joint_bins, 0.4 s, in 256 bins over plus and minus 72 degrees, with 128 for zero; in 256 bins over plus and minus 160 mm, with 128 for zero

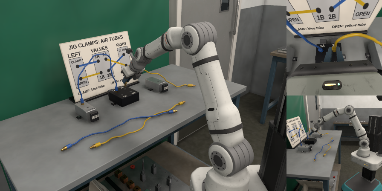R joints 59 22 96 19 22 -25, 430 -569 105, 44 -51 -74, -75 -66 0, 13. Torso joints 344. Base. Camera 348 659 598, -1 -90 -43, -100 2 -3

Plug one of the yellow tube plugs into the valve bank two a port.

128 130 128 132 126 124 1 128 128 128 128
